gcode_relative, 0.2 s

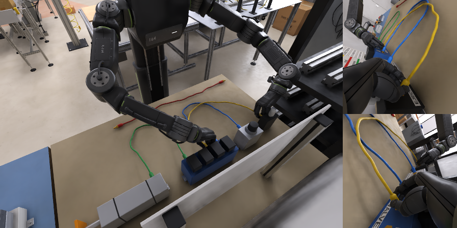R 591 -91 897, 32 8 -94, -16 99 3, 7, tips 17 31 104, 21 51 107, 6 49 105, -9 36 47, -19 35 43. L 599 218 897, 31 -9 -95, 17 99 -4, 7, tips 18 -31 103, 20 -52 106, 6 -50 105, -9 -36 47, -18 -35 43. Base. Camera 823 -366 1505, -57 31 -77, 51 86 -4

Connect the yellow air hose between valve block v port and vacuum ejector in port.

T1 G91 G1 X0.5 Y-0.3 Z0.3 A0.1 B-0.1 C0.2 S0.0
T2 G91 G1 X0.9 Y0.8 Z-0.2 A0.0 B0.0 C0.0 S0.0
